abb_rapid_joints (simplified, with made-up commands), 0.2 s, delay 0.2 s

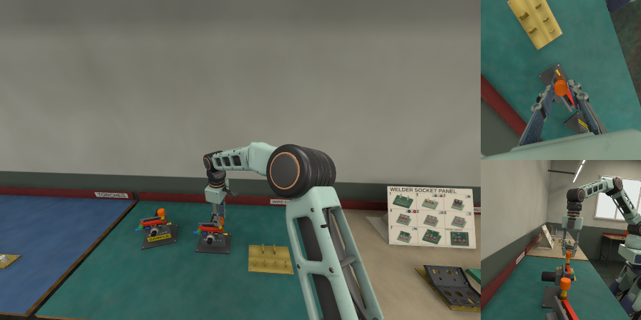R joints -18 42 30 77 -22 66 -33, 503 343 230, 0 0 -100, -99 13 0, 37. Torso joints 402. Base. Camera 10 153 769, 88 18 -44, 20 -98 0
MoveAbsJ [-18.0,42.4,29.5,76.9,-21.5,66.1,-32.8], v10, fine, tool0;
g_MoveTo 36.7;
Set_torso [401.7];
Set_base [0.0,0.0,0.0];

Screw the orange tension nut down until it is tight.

MoveAbsJ [-11.2,45.7,42.0,77.2,-31.4,68.5,-78.2], v300, fine, tool0;
Set_base [0.0,0.3,0.0];
